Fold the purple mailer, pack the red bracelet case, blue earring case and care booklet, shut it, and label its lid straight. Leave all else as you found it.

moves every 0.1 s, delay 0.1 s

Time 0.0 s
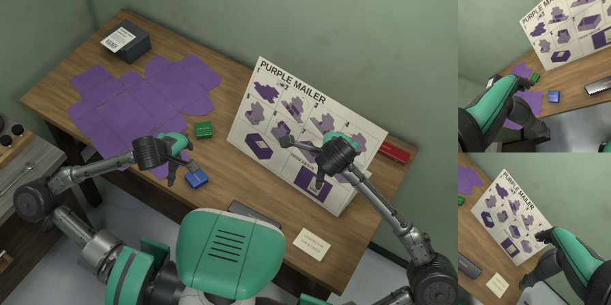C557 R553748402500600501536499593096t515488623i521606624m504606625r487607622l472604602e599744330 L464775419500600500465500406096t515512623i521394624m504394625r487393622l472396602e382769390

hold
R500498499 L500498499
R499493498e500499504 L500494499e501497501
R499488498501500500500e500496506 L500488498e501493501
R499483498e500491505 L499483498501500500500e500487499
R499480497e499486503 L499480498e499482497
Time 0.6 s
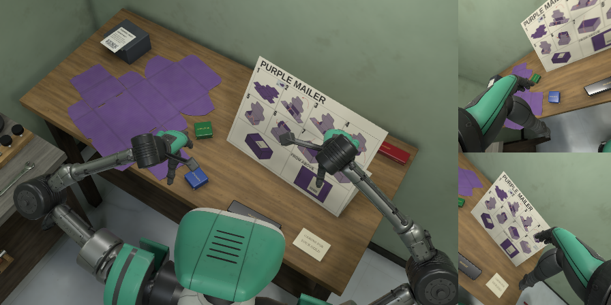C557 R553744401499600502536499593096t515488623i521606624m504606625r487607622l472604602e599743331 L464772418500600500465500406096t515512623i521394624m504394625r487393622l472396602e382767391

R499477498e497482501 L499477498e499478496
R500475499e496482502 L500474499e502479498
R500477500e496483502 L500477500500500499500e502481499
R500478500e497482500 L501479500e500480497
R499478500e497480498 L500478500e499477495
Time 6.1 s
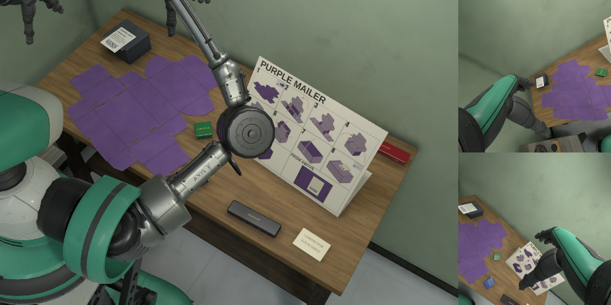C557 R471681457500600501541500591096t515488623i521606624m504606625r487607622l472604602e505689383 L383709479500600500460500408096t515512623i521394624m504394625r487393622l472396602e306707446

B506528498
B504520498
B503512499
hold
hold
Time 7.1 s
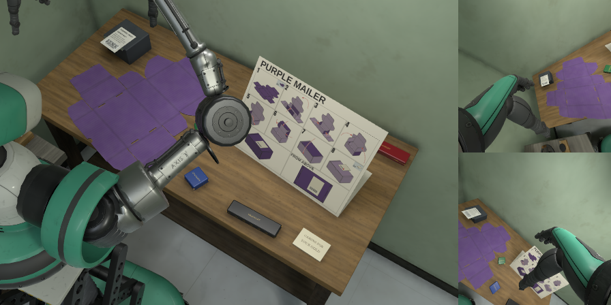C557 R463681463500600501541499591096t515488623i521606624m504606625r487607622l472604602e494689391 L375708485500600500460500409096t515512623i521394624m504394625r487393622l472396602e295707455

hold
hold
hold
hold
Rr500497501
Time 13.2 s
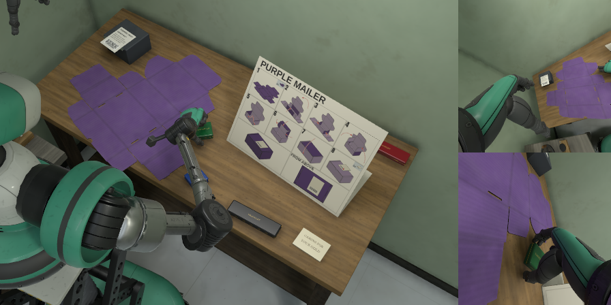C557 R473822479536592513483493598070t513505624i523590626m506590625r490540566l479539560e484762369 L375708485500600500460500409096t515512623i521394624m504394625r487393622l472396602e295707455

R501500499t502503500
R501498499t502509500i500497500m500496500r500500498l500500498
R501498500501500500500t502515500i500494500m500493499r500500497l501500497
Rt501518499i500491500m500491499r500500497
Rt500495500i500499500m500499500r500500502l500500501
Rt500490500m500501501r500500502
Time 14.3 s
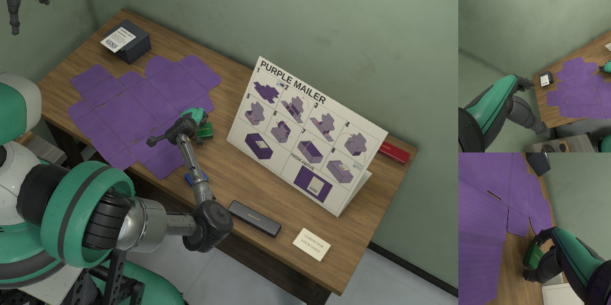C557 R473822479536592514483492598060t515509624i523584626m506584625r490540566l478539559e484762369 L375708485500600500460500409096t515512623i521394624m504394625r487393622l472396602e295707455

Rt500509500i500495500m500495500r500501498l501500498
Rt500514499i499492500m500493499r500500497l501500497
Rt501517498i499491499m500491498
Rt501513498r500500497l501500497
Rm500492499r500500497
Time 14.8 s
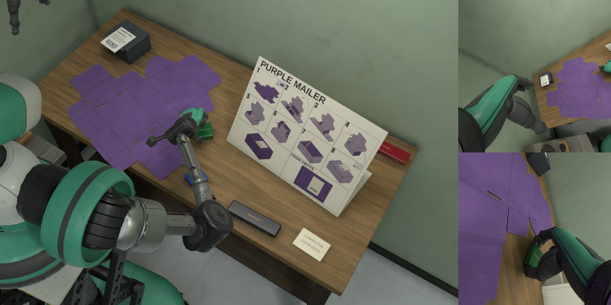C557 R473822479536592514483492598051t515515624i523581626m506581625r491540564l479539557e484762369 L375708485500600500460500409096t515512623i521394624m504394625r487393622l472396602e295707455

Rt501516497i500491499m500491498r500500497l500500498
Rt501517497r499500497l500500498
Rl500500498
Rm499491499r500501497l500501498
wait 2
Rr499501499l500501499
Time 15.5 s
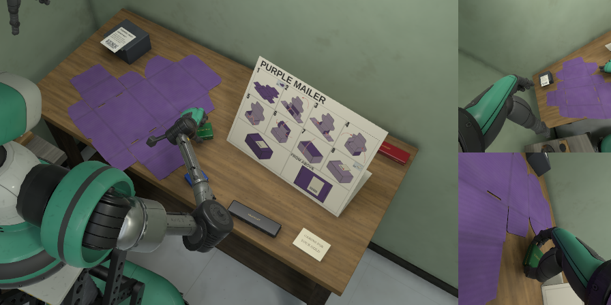C557 R473822479536592514483492598050t515515624i524580625m506580625r490541557l479540552e484762369 L375708485500600500460500409096t515512623i521394624m504394625r487393622l472396602e295707455

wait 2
R500486498m500491498r500502499l500501499
R500472496
R501459493
R502453489
R502448488e519482493
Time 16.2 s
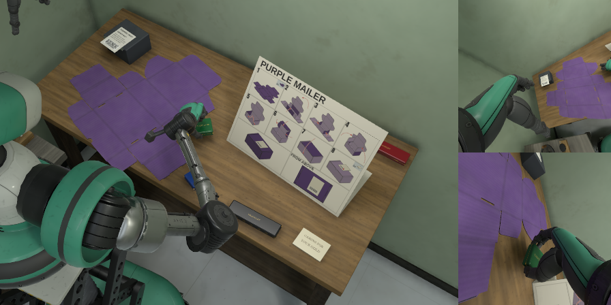C557 R473811477536592514483492598050t516515624i524580625m506580625r490543556l478542551e488760367 L375708485500600500460500409096t515512623i521394624m504394625r487393622l472396602e295707455

R501451489e517482495
R501469493
hold
hold
hold
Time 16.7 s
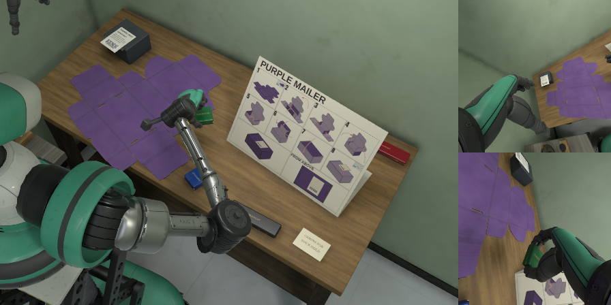C557 R474793473536592514483492598050t516515624i524580625m506580625r490543556l478542551e494753364 L375708485500600500460500409096t515512623i521394624m504394625r487393622l472396602e295707455

R515502485500505500500
R531504471500509500500
R539505465500511500500
R538505465500511500500
R537505465500511500500
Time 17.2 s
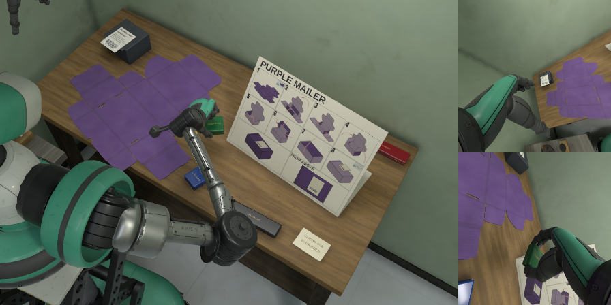C557 R484794463537592510493492599050t516515624i524580625m506580625r490543556l478542551e498750354 L375708485500600500460500409096t515512623i521394624m504394625r487393622l472396602e295707455

R537506466499511500500
R538506466499511500500
R538505466500511499500
R538505466500511499500
R537505465499511500500
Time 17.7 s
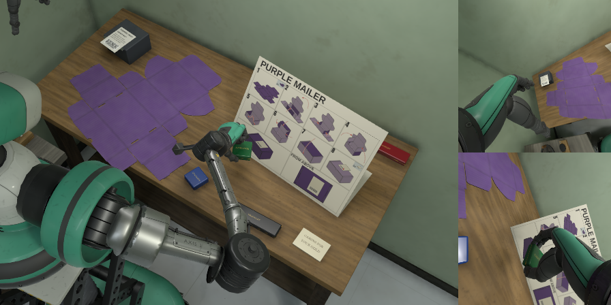C557 R505797444538592503514492599050t516515624i524580625m506580625r490543556l478542551e503740337 L375708485500600500460500409096t515512623i521394624m504394625r487393622l472396602e295707455

R537505465499511500500
R538505466500511500500
R538506466500511499500
R537506467500511499500
R533511470499510500500
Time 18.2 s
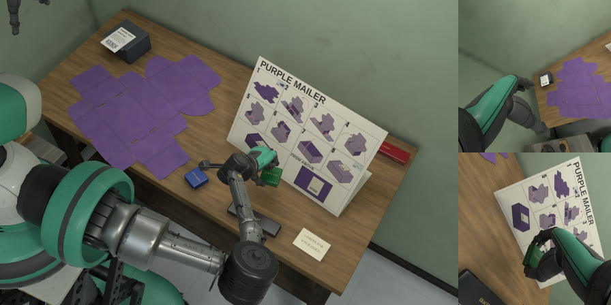C557 R525801426538592495533492594050t516515624i524580625m506580625r490543556l478542551e506724327 L375708485500600500460500409096t515512623i521394624m504394625r487393622l472396602e295707455

R528518474499508500500
R518526483500505500500
R508531492500503500500
R502530498
R499527499e497520504
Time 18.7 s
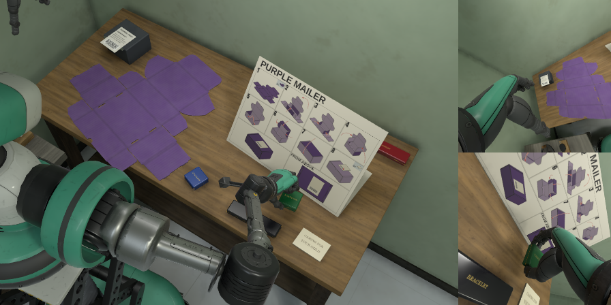C557 R537812414537592490545492589050t516515624i524580625m506580625r490543556l478542551e505723325 L375708485500600500460500409096t515512623i521394624m504394625r487393622l472396602e295707455

R499520500
R500513500
R500507500
hold
hold
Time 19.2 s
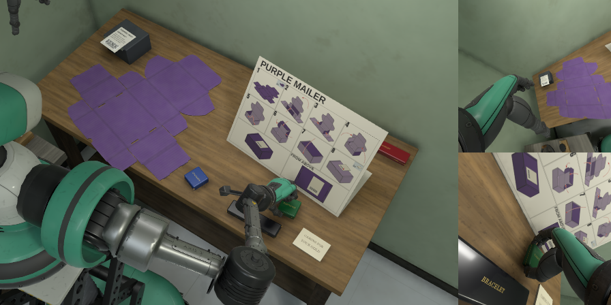C557 R537822414537592489545492589050t516515624i524580625m506580625r490543556l478542551e504730327 L375708485500600500460500409096t515512623i521394624m504394625r487393622l472396602e295707455

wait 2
Rt500513499i499494500m500493499
Rt500504500i500498500m500498500
Rt500499500i500501500m500501500
Rt500499500m500501500
Rt500499500i500502500m500502500
Rt500498500i500503500m500502500
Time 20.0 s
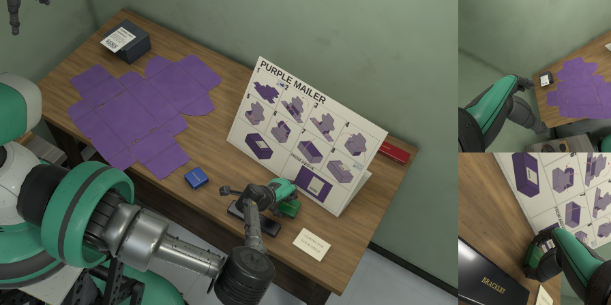C557 R537822414537592489545492589054t515513624i524581625m507582626r490543556l478542551e504730327 L375708485500600500460500409096t515512623i521394624m504394625r487393622l472396602e295707455

Rm500502500
Rt500498500i500501500r500499502l500499501
Rt500497500i500501500m500502500r500500504l501497503
Rt500496500i500502500m500503500r500499504l500499504
Rm500502500r500497504l500499503
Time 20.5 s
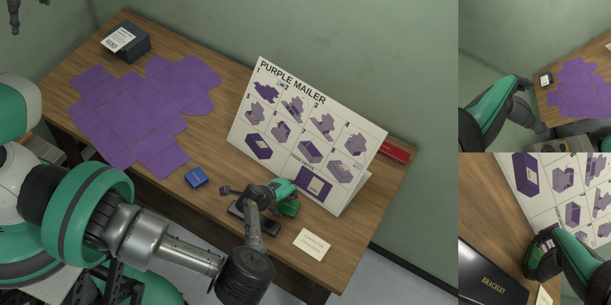C557 R537822414537592489545492589059t515510624i524584625m507584626r490542558l478541552e504730327 L375708485500600500460500409096t515512623i521394624m504394625r487393622l472396602e295707455

Rr500498504l501499505
Rt500498500i500503500m500502500r500499505
Rt500497500i500503500m500503500r500501503l501500504
Rr500500502
Rl500500501
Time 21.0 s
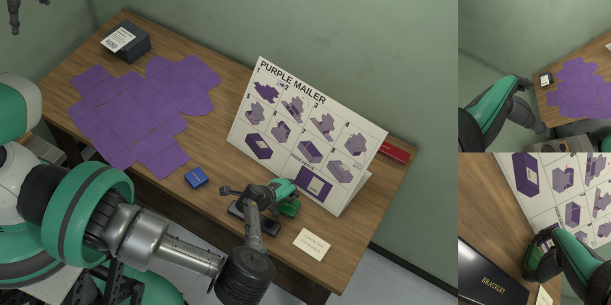C557 R537822414537592489545492589068t515506624i524588625m507588625r490541565l479539559e504730327 L375708485500600500460500409096t515512623i521394624m504394625r487393622l472396602e295707455

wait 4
R499482499t500499500i500502500m500501500
R497464499t500498500i500503500m500502500
R490457501501501500500
R480462505502503502500t500498500i500502500m500503500
R467473509503505503500t500498500
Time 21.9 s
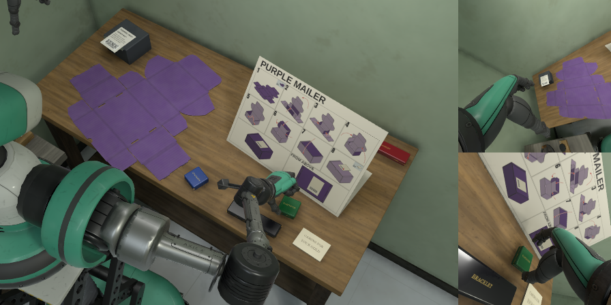C557 R535810414537592490546491589072t515503624i524591625m507590625r490540566l479539560e506721325 L375708485500600500460500409096t515512623i521394624m504394625r487393622l472396602e295707455

R456485512504507504500t500498500i500502500
R451491514505507504500
R451493515505507504500t500498500i500502500m500502500
R451493515504507504500
R450493514504507504500t500498500i500502500m500502500
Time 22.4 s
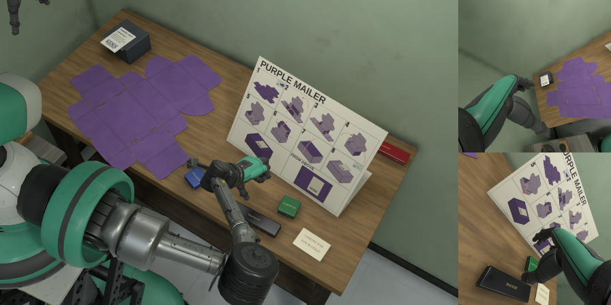C557 R513801421530595494556488582078t515501624i524593625m507593625r490540566l479539560e505725327 L375708485500600500460500409096t515512623i521394624m504394625r487393622l472396602e295707455

R450493514505508504500
R451494515505508504500t500498500m500502500e487542520
R451494515504507504500t500499500
R450493514504507504500t500498500i500502500
R450494514505507504500t500499500
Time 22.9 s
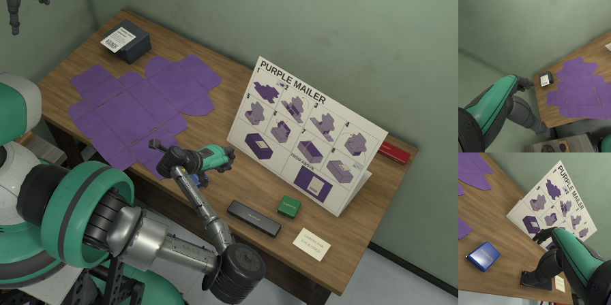C557 R486797429522598498568486572083t515498624i524595626m507596626r490540566l479539560e499747336 L375708485500600500460500409096t515512623i521394624m504394625r487393622l472396602e295707455

R454494513504507503500
R471496508502504502500
R489499503501501501500
hold
hold
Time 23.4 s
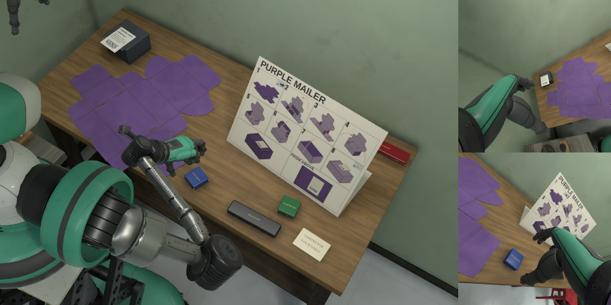C557 R467795434518598502575485565085t515497624i524597625m507596625r490540566l479539560e489761346 L375708485500600500460500409096t515512623i521394624m504394625r487393622l472396602e295707455

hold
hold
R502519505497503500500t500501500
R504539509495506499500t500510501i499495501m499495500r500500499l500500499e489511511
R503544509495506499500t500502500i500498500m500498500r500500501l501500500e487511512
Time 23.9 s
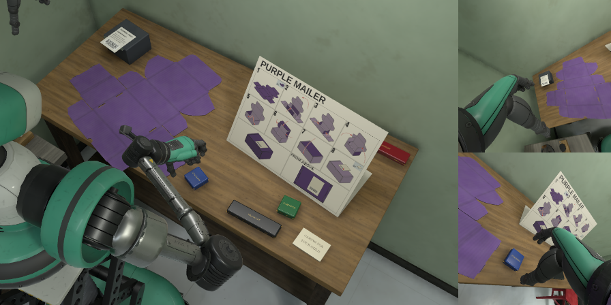C557 R468798434517598500576486564085t515497624i524597625m507596625r490540566l479539560e488762347 L375708485500600500460500409096t515512623i521394624m504394625r487393622l472396602e295707455

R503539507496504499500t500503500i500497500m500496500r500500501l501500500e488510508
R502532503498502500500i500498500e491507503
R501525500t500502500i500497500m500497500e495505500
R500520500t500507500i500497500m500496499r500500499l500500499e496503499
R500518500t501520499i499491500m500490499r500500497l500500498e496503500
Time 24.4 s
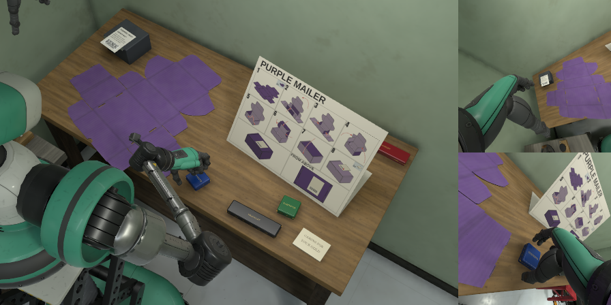C557 R469818437518598493580490559074t515502625i524592626m506591625r490540566l479539560e483767351 L375708485500600500460500409096t515512623i521394624m504394625r487393622l472396602e295707455

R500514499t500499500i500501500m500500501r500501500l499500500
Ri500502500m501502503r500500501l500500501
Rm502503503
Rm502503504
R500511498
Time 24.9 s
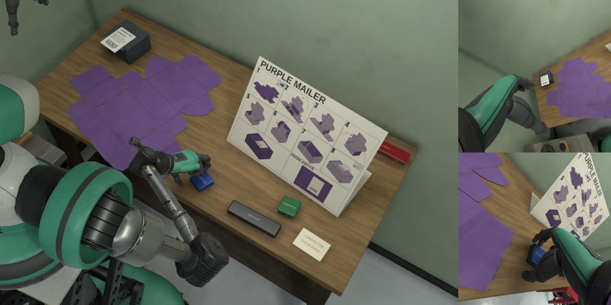C557 R469820438521598496580486559071t515505625i524590626m505591623r490540566l479539559e482768351 L375708484500600500460500409096t515512623i521394624m504394625r487393622l472396602e295707455

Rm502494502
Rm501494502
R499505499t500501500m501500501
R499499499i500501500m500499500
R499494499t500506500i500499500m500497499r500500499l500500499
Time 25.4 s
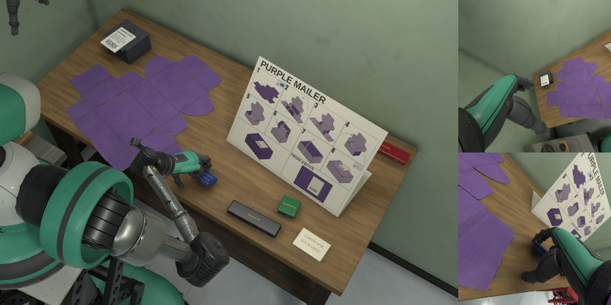C557 R470821438520598495580487559075t515503625i524590626m507596626r490540566l479539559e482768351 L375708485500600500460500409096t515512623i521394624m504394625r487393622l472396602e295707455

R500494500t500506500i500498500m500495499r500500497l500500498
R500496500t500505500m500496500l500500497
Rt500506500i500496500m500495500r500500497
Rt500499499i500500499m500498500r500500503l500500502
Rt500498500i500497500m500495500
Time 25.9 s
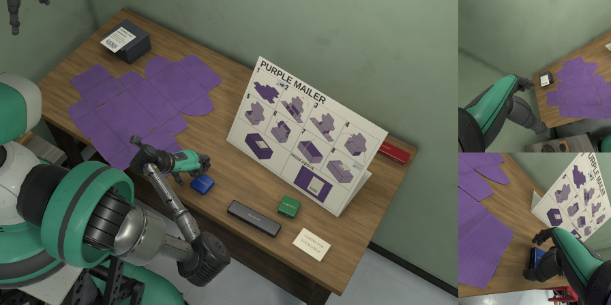C557 R469819438518598494580489560064t515511625i524588626m507591625r490540563l479539557e483767351 L375708485500600500460500409096t515512623i521394624m504394625r487393622l472396602e295707455

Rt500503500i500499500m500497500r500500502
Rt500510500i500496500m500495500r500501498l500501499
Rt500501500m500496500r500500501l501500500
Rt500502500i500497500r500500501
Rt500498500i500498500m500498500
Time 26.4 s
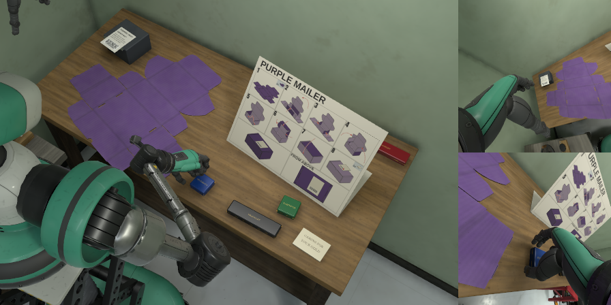C557 R469819438518598494580489560053t515516625i524584625m506584625r490540565l479539559e483767351 L375708485500600500460500409096t515512623i521394624m504394625r487393622l472396602e295707455

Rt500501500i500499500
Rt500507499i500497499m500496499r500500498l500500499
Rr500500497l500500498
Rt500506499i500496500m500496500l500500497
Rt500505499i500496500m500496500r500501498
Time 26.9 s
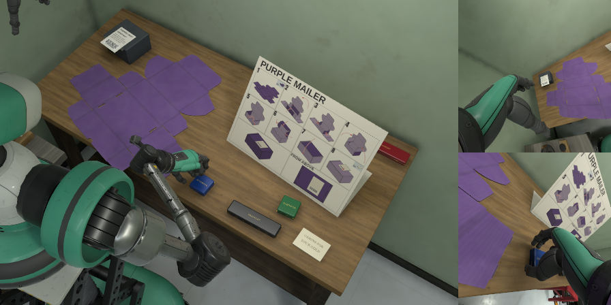C557 R469819438518598494580489560045t515520624i523580625m506580624r490540564l479539558e483767351 L375708485500600500460500409096t515512623i521394624m504394625r487393622l472396602e295707455

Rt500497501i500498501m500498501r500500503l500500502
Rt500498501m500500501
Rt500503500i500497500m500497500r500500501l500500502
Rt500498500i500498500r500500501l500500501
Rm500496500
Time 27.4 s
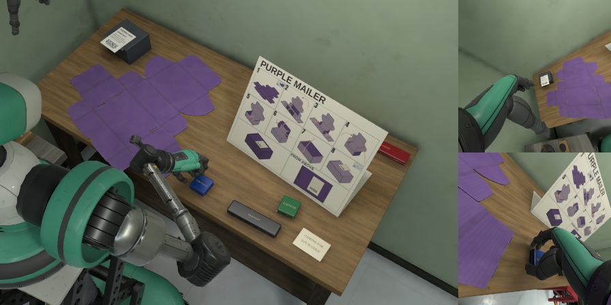C557 R469819438518598494580489560039t515522624i523575625m506578625r490540565l479539559e483767351 L375708485500600500460500409096t515512623i521394624m504394625r487393622l472396602e295707455

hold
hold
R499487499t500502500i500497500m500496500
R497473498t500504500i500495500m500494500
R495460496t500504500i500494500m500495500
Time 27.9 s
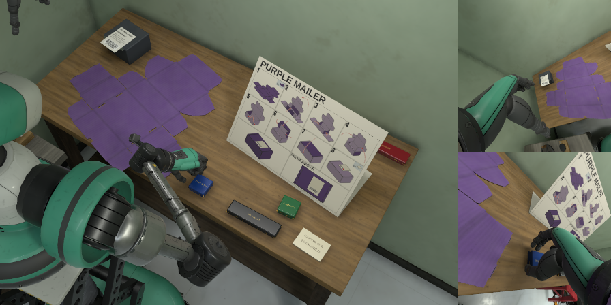C557 R469815437518598494580489560039t515519624i523573626m506573625r491540566l479539560e483767351 L375708485500600500460500409096t515512623i521394624m504394625r487393622l472396602e295707455

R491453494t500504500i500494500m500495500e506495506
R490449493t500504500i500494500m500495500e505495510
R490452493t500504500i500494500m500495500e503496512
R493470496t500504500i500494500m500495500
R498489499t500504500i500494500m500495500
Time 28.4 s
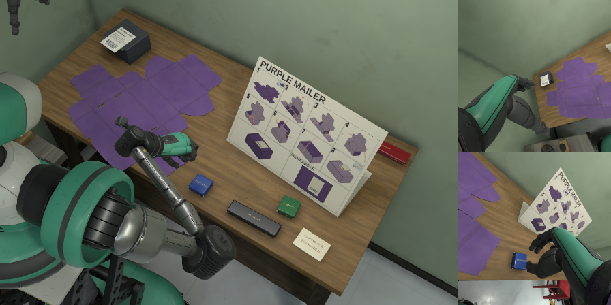C557 R464792434518598494579489560024t515526624i523564626m506565625r491540566l479539560e486765354 L375708485500600500460500409096t515512623i521394624m504394625r487393622l472396602e295707455

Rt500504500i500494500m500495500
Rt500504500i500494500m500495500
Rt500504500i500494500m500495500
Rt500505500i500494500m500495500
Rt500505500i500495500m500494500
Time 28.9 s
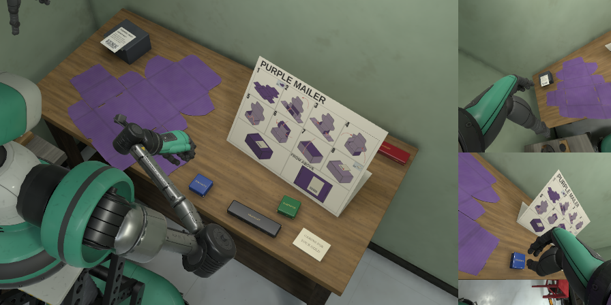C557 R464791434518598494580489560009t515532624i524554626m506557626r491540566l479539560e486765355 L375708485500600500460500409096t515512623i521394624m504394625r487393622l472396602e295707455

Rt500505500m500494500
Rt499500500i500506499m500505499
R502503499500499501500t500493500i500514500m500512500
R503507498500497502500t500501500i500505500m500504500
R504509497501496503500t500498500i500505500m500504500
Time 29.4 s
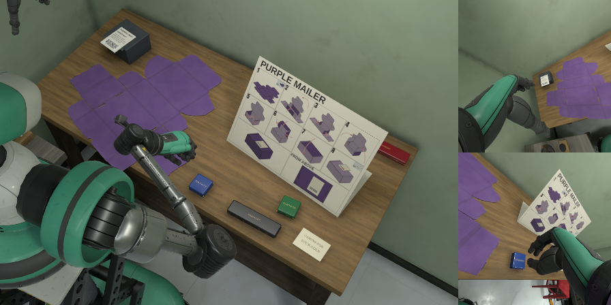C557 R465792434517598494579490560013t515532624i524560626m506561625r491540566l479539560e486764354 L375708485500600500460500409096t515512623i521394624m504394625r487393622l472396602e295707455

R505509498501496502500t500498500i500502500m500502500
R505509498501495502500t500491500i500509500m500509500
R505510498501495503500t500498500i500502500m500501500
R505509498501496503500t500495500i500505500m500504500
R505509498501496502500t500499500i500501500m500501500
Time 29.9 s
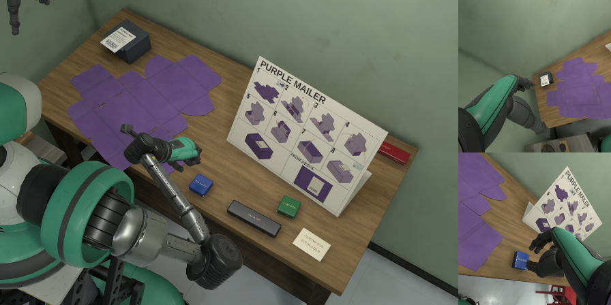C557 R467797433513599496574493567022t515528625i524565626m506565625r491540566l479539560e489762347 L375708485500600500460500409096t515512623i521394624m504394625r487393622l472396602e295707455

R505509498501495502500t500493500i500507500m500508500
R505509497501495502500t500499500i500501500m500502500
R505509498501496502500t500494500i500506500m500505500
R505510498500496503500t500498500i500501500m500501500
R505509498500496503500t500493500i500507500m500506500
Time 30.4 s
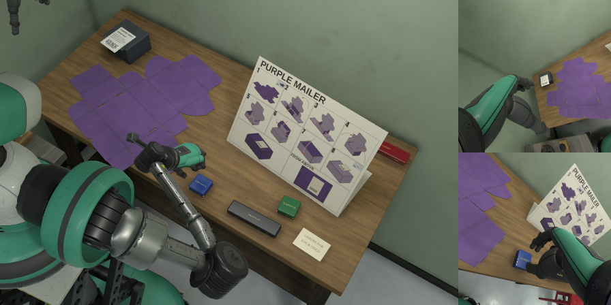C557 R469802432509600499569495573034t515522625i524572626m506571625r491540566l479539560e492758341 L375708485500600500460500409096t515512623i521394624m504394625r487393622l472396602e295707455

R505509498501496502500t500499500i500501500m500501500
R505509498501495502500t500494500i500506500m500506500
R505509498501495502500t500499500i500501500m500501500
R505510497501496502500t500493500i500506500m500506500
R505510498501496503500t500499500i500501500m500501500
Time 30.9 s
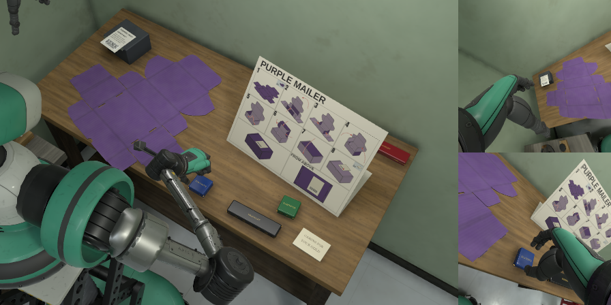C557 R472807431505600500562497578045t515517625i524577626m507577625r491540566l479539560e495753336 L375708485500600500460500409096t515512623i521394624m504394625r487393622l472396602e295707455

R506512498501496503500t500494500i500506500m500506500
R505516498501496502500t500490500i500510500m500510500
R503520499500497501500t500487500i500512500m500513500
R502521500500498501500t500499500i500500499m500501500
R501521500t500498500i500501500m500501500
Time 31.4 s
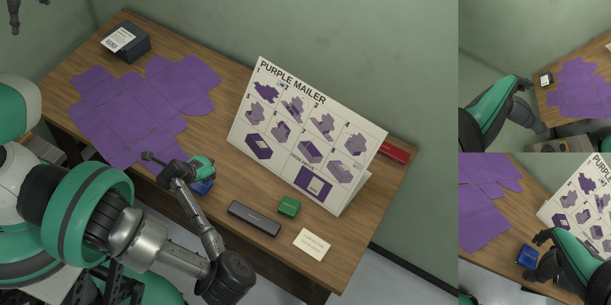C557 R474816430502600501557498582070t515504625i524589626m507590626r491540566l479539560e496751333 L375708485500600500460500409096t515512623i521394624m504394625r487393622l472396602e295707455

R501519500t500497500i500503500m500503500
R500512500i500505500
hold
hold
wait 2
Rt500501500i500499500m500498500
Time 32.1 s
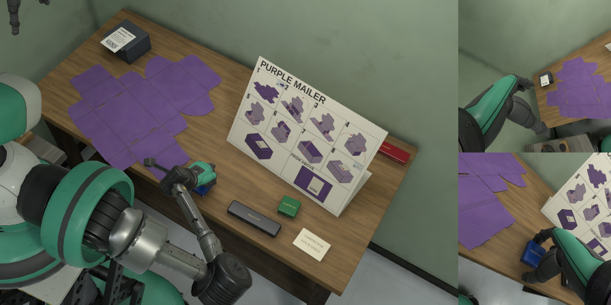C557 R475822430501600501557498582074t515502625i524591626m507591626r491540566l479539560e494754333 L375708485500600500460500409096t515512623i521394624m504394625r487393622l472396602e295707455

Ri499500500m500499500
Rt501507500i500497500m500496499r500500498l500500499
Rt500502500i500498500m500498500r499500500l501500500
Rt500504500i500497500m500497500r500500499
Rt500499500i500499500m499500500r500500501l500500501
Rt500501500i500499500m500498500
hold
Rt500507500i500497500m500496500r500500498l500500498
Rt500499500i500501500m500499500r499500500l500500499
Rt500506500i500497500m500496500r500500499
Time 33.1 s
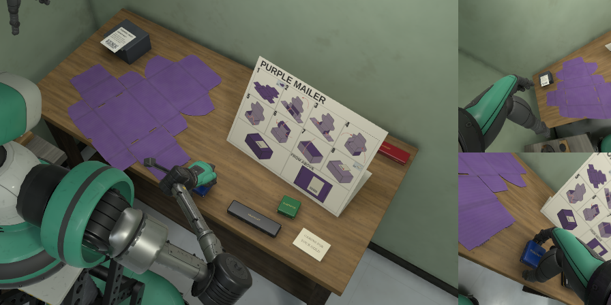C557 R475822430501600501557498582064t515508625i524587626m506586625r490540566l479539559e494753333 L375708485500600500460500409096t515512623i521394624m504394625r487393622l472396602e295707455

Rt500498500i500499500m500501500r500500501l500500501
Rt500500499m500499500
Rt500500499m500499500
Rt500507500i500498500m500495500r500500499l501500499
Rt500501500i500501500m500499500r500501500l501500500
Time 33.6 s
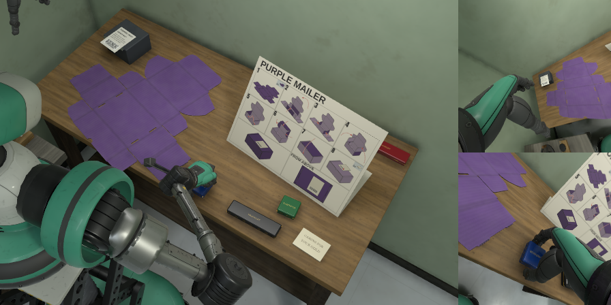C557 R475822430501600501557498582060t515510624i524586626m506584625r490540566l478539560e494753333 L375708485500600500460500409096t515512623i521394624m504394625r487393622l472396602e295707455

Rt500506500i500497500m500497500r500500499l500500499
Rt501511499i500493500m500494499r500500497l500500498
Rt501517498i500490499m500491498
Rr500500497l501501497
Rt501517497i499492499m500489498r500500497
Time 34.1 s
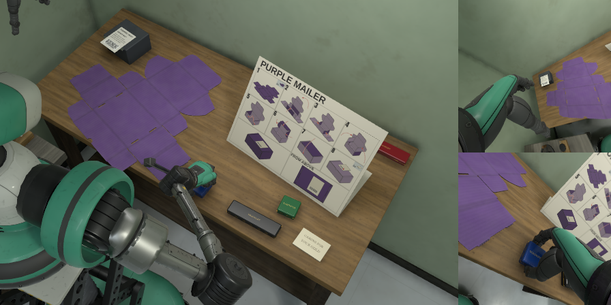C557 R475822430501600501557498582051t515516624i524581625m506581625r490540563l479539557e494753333 L375708485500600500460500409096t515512623i521394624m504394625r487393622l472396602e295707455

Rl501501498
Rr500500497l500500498
Rt500517497l500500498
Rr500501497l500500498
hold
Rl500501498
Rr499501499
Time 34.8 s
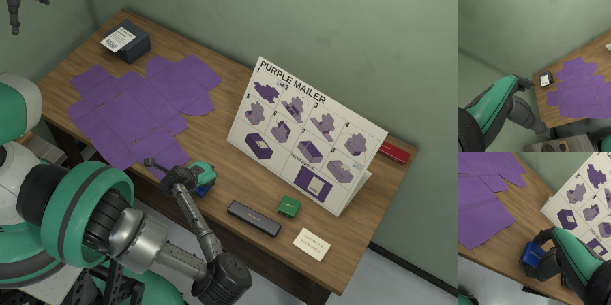C557 R475822430501600501557498582050t515516624i523581625m507581625r490541557l479540552e494753333 L375708485500600500460500409096t515512623i521394624m504394625r487393622l472396602e295707455

hold
R500498500e503497502
R501489500r500501499l500501499
R502478500
R506467499
R509462499
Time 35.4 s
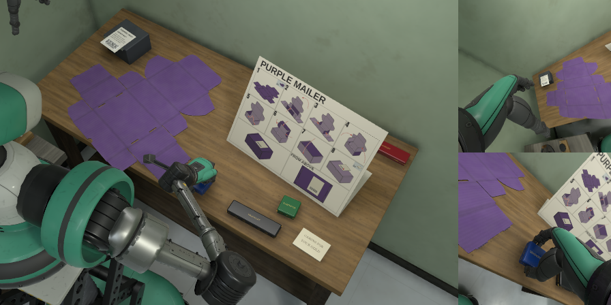C557 R475816430501600502557498582050t515516624i523581625m507581625r490542556l478542551e496751333 L375708485500600500460500409096t515512623i521394624m504394625r487393622l472396602e295707455

R506474499
R502490500
hold
hold
R521499498500501500500
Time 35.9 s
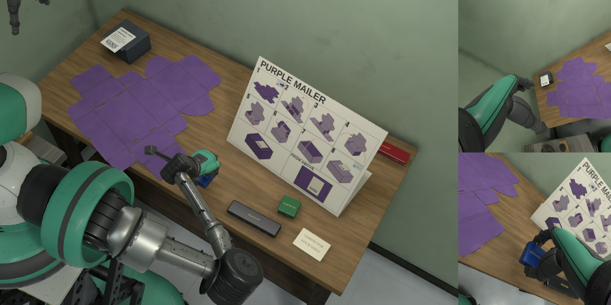C557 R477807430501600502557498582050t515516624i523581625m507581625r490542556l478542550e499745332 L375708485500600500460500409096t515512623i521394624m504394625r487393622l472396602e295707455

R543497496500502500500
R553495496500502500500
R552495496500502500500
R551495496500503500500
R550496496500503500500
